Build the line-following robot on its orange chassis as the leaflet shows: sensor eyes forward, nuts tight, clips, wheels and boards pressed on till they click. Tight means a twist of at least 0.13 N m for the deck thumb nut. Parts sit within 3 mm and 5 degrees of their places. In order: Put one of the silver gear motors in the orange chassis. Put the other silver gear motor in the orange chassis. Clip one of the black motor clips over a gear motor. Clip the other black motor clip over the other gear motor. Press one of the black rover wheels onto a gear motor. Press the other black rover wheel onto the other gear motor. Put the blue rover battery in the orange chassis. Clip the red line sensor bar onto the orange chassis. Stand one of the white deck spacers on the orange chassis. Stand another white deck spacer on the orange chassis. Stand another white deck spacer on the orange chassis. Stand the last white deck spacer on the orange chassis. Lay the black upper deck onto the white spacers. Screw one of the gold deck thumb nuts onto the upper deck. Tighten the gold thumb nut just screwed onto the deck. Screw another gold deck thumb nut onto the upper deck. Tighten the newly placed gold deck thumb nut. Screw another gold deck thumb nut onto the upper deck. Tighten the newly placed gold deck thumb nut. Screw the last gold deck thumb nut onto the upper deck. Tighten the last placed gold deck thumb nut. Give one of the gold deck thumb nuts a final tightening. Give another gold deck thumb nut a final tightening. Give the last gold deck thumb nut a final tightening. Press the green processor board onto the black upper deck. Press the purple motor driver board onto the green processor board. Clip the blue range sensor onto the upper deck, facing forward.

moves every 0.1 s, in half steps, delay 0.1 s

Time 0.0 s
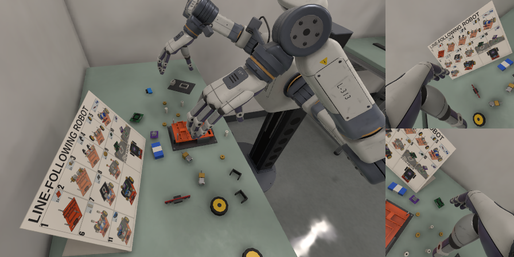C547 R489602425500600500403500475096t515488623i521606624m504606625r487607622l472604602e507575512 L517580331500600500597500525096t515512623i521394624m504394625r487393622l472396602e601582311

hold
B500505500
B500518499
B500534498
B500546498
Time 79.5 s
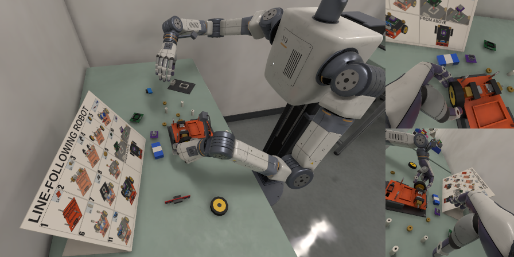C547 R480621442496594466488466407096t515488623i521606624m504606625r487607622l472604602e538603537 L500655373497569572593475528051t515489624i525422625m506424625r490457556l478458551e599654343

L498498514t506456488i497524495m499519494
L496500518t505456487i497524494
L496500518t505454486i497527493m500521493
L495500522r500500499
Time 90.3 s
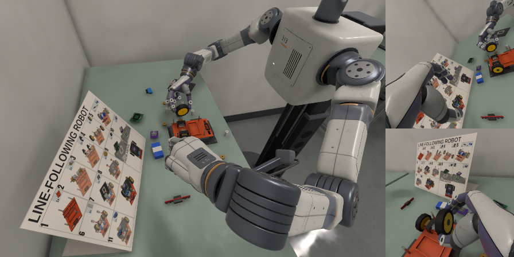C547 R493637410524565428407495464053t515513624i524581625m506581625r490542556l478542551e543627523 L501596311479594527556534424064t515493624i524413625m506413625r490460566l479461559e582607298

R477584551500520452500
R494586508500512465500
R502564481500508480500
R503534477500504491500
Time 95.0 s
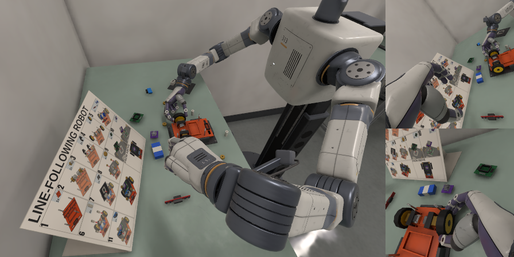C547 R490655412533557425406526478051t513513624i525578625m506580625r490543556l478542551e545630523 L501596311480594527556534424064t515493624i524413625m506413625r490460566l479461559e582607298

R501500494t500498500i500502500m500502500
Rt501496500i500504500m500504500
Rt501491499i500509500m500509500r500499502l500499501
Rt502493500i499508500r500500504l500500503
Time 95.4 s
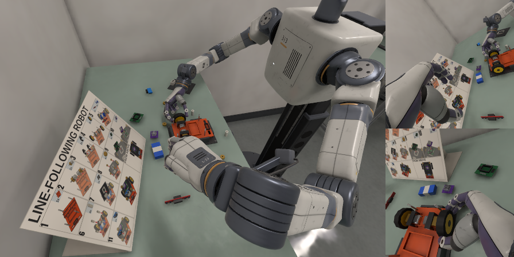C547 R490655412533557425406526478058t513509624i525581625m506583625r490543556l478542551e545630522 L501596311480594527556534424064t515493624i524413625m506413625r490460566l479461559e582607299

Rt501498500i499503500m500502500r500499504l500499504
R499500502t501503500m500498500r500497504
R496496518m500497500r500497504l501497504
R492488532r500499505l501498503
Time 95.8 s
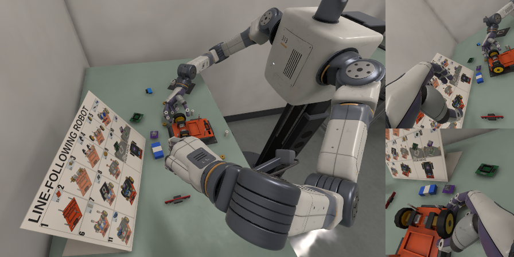C547 R491655412533557425406526477068t514505624i524587625m506588625r490541561l478541555e545630522 L501596311480594527556534424064t515493624i524413625m506413625r490460566l479461559e582607298

R492462532l501499503
R495438522
R498432510l500500501
R499442502t500501500l500500501e481474509
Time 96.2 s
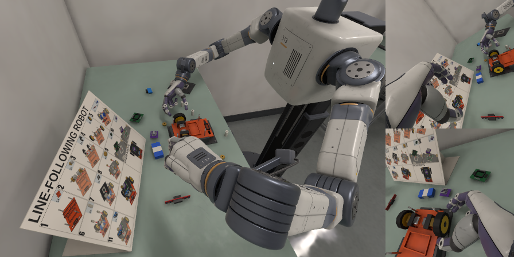C547 R489648417533556424406525478065t515507624i524587625m506587625r490540565l479539559e545626526 L501596311480594527556534424064t515493624i524413625m506413625r490460566l479461559e582607298

R500466500e487482505
R500488500
hold
R500500500
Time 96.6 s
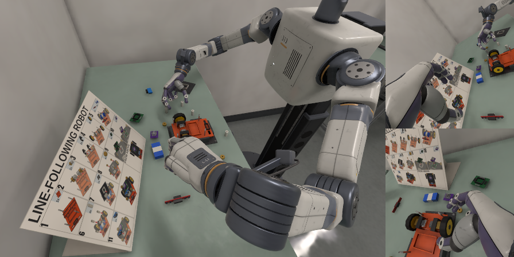C547 R489640418533557425406526478064t515507624i524587625m506587625r490540566l479539560e542623528 L501596311480594527556534424064t515493624i524413625m506413625r490460566l479461559e582607298

hold
Rt500499500i499501500m500499500
Rt500495501i498505501m499487496
Rt500488501i495512501m499466479
Rt500484500i493516499m500461461
Rt501486498i494512497m501473459
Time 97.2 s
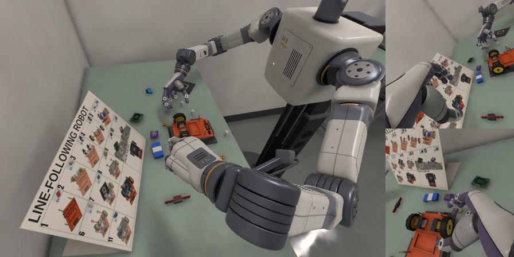C547 R489640418533557425406526477065t515502625i522594627m505570619r490540566l479539560e542623527 L501596311480594527556534424064t515493624i524413625m506413625r490460566l479461559e582607298

Rt500492498
Rt500496499
Rm500500494
hold
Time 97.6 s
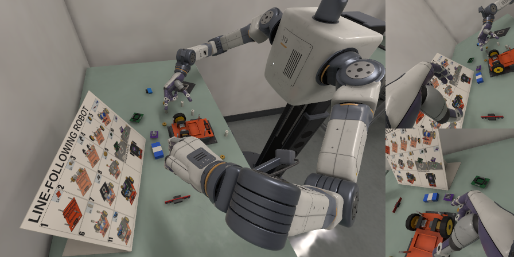C547 R489640418533557425406526477070t515488623i516602625m506543579r490540566l479539560e542623527 L501596311480594527556534424064t515493624i524413625m506413625r490460566l479461559e582607298

hold
hold
R492490479507498503500t500512501i499489500
R481484454516496509500
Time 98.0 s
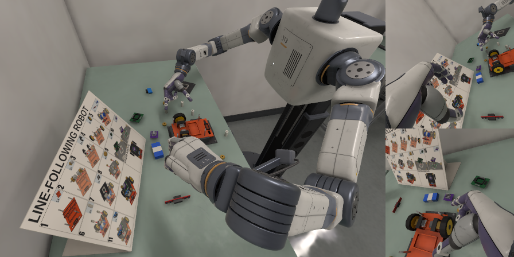C547 R489640417533557425406526478070t515488623i516602625m506544574r490540566l479539560e542623528 L501596311480594527556534424064t515493624i524413625m506413625r490460566l479461559e582607298

R470490421530494520500t500515501i500489500
R462502398547492532500t500513500i500491500
R460504384557488539500t500506500i500495500
R460506384564484539500t500505500i500496500
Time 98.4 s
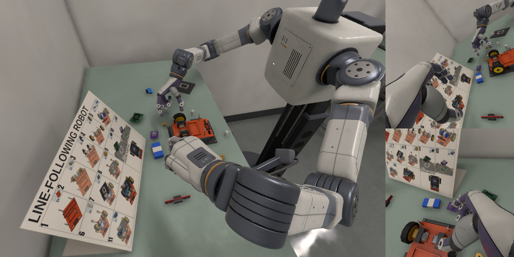C547 R482639401526578444404515477044t515506624i515586626m506544574r490540566l479539560e530623511 L501596311480594527556534424064t515493624i524413625m506413625r490460566l479461559e582607298

R461510382566484538500t500506500i500496500
R463516387565484536500t501518499i501484499m500500497r500500498l500501498
R469534403555486529500t500505500i500494500m500500499r501500500l501500500
R474554425539490522500t500496500i500504500m500500501r500500501
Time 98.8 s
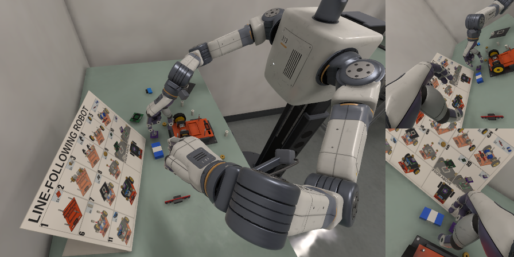C547 R474643379507599487405503470027t515518624i515575625m506544573r490540565l478539559e515612477 L501596311480594527556534424064t515493624i524413625m506413625r490460566l479461559e582607298

R486564459521496512500m500500502l500500501e508496438
R495556487506498505500
R499536502
hold
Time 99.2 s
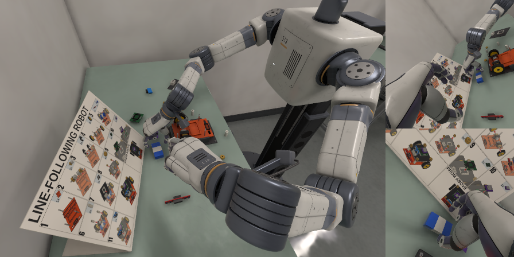C547 R471654372500600500406500467038t515510624i515583626m506544574r490540566l478539559e516610461 L501596311480594527556534424064t515493624i524413625m506413625r490460566l479461559e582607298

hold
hold
hold
R502516496t500507500i500495500
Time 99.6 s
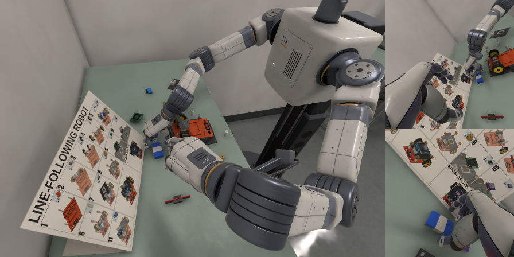C547 R471655372500600500406500467038t515510624i515583626m506544574r490540566l478539559e516611461 L501596311480594527556534424064t515493624i524413625m506413625r490460566l479461559e582607298

R502530495500498500500
R502536495i500495500
R501530498500498500500t500504500i500495500
R500520500t500503500i500495500
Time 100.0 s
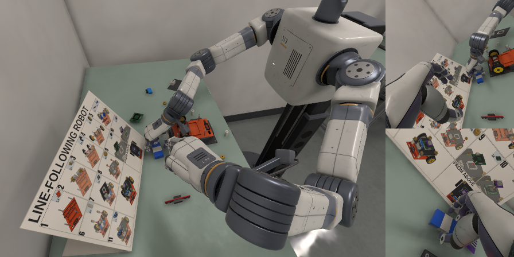C547 R471660371500600500406500466029t515517624i515578626m506544574r490540566l478539559e517613460 L501596311480594527556534424064t515493624i524413625m506413625r490460566l479461559e582607298

Rt500503500i500495500
Rt500504500i500495500
Rt500504500i500495500
Rt500504500i500494500
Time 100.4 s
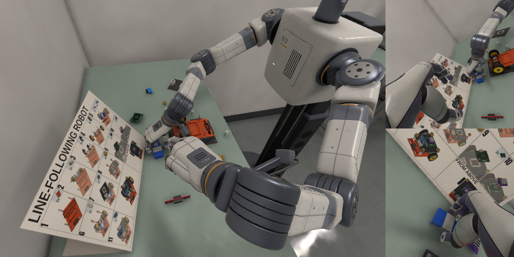C547 R471662371500600500406500465023t515521624i515572626m506544574r490540566l478539559e518614460 L501596311480594527556534424064t515493624i524413625m506413625r490460566l479461559e582607298

Rt500504500i500494500
Rt500502499i500497499
Rt501507499i501492498m500500498r500500498l501500499
Rt501513497i502487496m500500497r500500497l501500497
Rt501515497i502486497m500500497
Rt501515497m500500497r500500497l501500497
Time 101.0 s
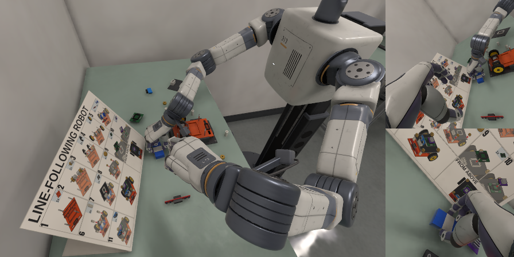C547 R471662371500600500406500465019t515522624i516569625m506544573r490540565l479539558e518614460 L501596311480594527556534424064t515493624i524413625m506413625r490460566l479461559e582607298

R500486500i501486497m500500497r500500497
R500464500i501486496m500500497l500500498
R503432503m500500497r500500497l500500498 L502502510
R510404507e480458511 L505508528
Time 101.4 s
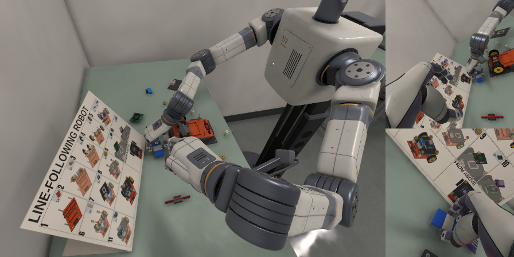C547 R471659371500600500406500465018t515523624i515569626m506544569r490540561l479539555e517613460 L501596311480594527556534424064t515493624i524413625m506413625r490460566l479461559e582607298

R534398522500504500500m500500497r500501497l500501498 L509526554
R566418545501506498500 L512554577
R591444562499510497500m500500497r500501498l500501498 L513576593
R604466572499510497500e500514559 L513584598
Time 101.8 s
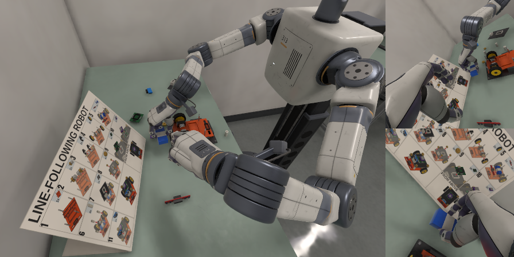C547 R478640376500600500405500467018t515523624i515569625m506544566r490541558l479540553e514607466 L502602321480594527556534424064t515493624i524413625m506413625r490460566l479461559e586613300

R609484575500510496500e503518556 L513580593
R609496575502510496500m500501498r499501499l500501499e508524550 L513570580
R592520563502508496500e515530540 L510548557
R562552543501506498500 L506524527
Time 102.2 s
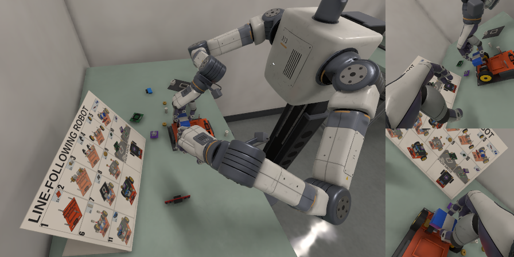C547 R500636391501600498403500474019t515523624i515569625m506544563r490541557l478541551e515611478 L505618340480594527556534424064t515493624i524413625m506413625r490460566l479461559e592626306

R532570521r500502499
R512564508
R502544501501500498500 L498500499
R500520500501500498500
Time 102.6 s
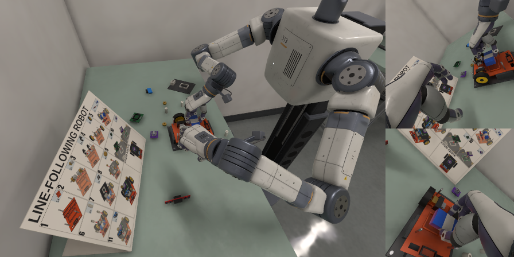C547 R508647397501600498403501477019t515523624i515569625m506545562r490543556l478542551e519618483 L505621343480594527556534424064t515493624i524413625m506413625r490460566l479461559e594628307

hold
hold
R501500498
hold
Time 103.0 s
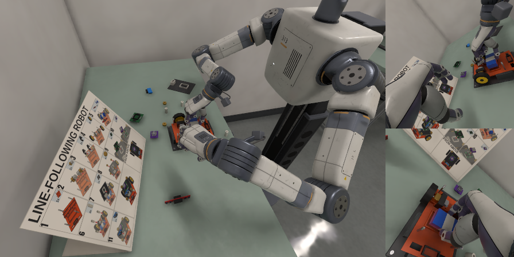C547 R508650397502600499403502477019t515523624i515569625m506545562r490543556l478542551e519619484 L505621343480594527556534424064t515493624i524413625m506413625r490460566l479461559e594628307

hold
R501502498500498500500
R502504496500496500500
R502504496500496500500
R501504498
